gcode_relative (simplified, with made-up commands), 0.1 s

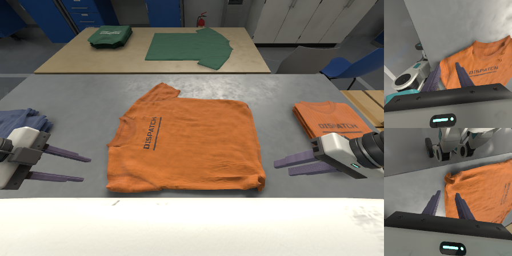R 264 -297 111, 10 33 -94, 30 89 35, 47. L 259 349 111, 9 -30 -95, 100 -1 10, 48. Base. Head 0 56. Camera 141 0 518, 56 0 -83, 0 -100 0

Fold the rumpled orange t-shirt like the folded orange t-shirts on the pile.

T1 G91 G1 X5.0 Y1.1 Z2.9 A-1.3 B0.9 C-3.6 S49.6
T2 G91 G1 X8.0 Y-0.4 Z2.7 A1.7 B0.6 C0.0 S48.1
